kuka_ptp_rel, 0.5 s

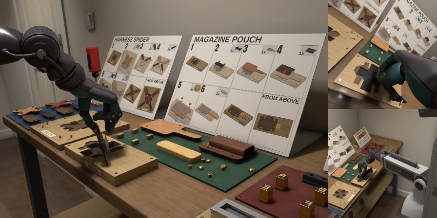R joints 14 83 19 14 -50 -19, 638 -92 74, -2 5 -100, 100 1 -2, 14, tips 19 40 121, 20 70 124, 4 68 122, -9 31 79, -18 32 70. Torso joints 638. Base. Camera 385 -740 306, 54 80 -28, 82 -57 -6

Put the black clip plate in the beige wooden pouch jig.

PTP_REL {A1 -1.26, A2 0.17, A3 0.5, A4 -6.09, A5 1.43, A6 10.80}
GRIP(24.0)
SET_index({index_x -0.1, index_y 4.5, index_z -0.7})
SET_middle({middle_x 0.0, middle_y 7.5, middle_z -0.3})
